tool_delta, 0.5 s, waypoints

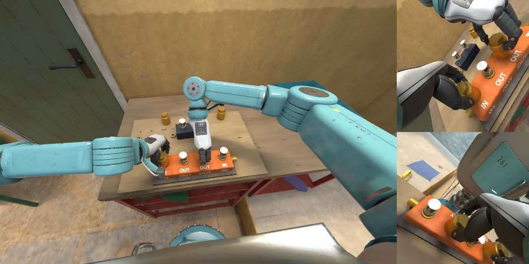R 20 423 245, 2 100 0, 6 -1 -100, 41, tips 15 18 124, 24 74 125, 7 74 125. L -130 425 225, -1 100 -1, -19 -1 -98, 41, tips 15 -18 125, 24 -74 126, 7 -75 126. Base. Head -8 51. Camera 536, 0 78 63, 100 0 0

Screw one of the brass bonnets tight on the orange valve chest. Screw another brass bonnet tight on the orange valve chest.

R500500501500500515481t502531492i498486497m499487496 L500499500500499517481t502477495i499513497m499511496 B499500500 E500500
